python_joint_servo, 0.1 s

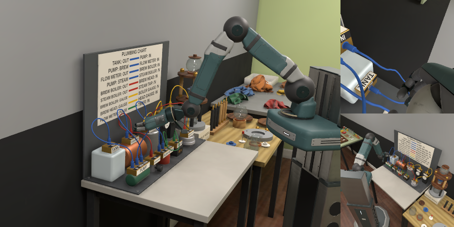R joints 19 45 116 -51 -78, 643 -229 244, 48 -78 -40, 84 54 -7, 13, tips 17 27 106, 17 67 108, 6 43 74. Torso joints 779. Base. Camera 965 1376 777, -26 -93 -27, -97 25 6
arm.servo_j([0.326, 0.793, 2.026, -0.882, -1.369])
arm.gripper.move(0.013)
arm.move_thumb(0.017, 0.027, 0.106)
arm.move_index(0.017, 0.067, 0.108)
arm.move_middle(0.006, 0.043, 0.074)
torso.move(0.779)
base.move(0.000, 0.000, 0.000)

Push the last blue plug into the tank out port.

arm.servo_j([0.321, 0.763, 2.181, -1.008, -1.371])
arm.move_middle(0.006, 0.044, 0.074)
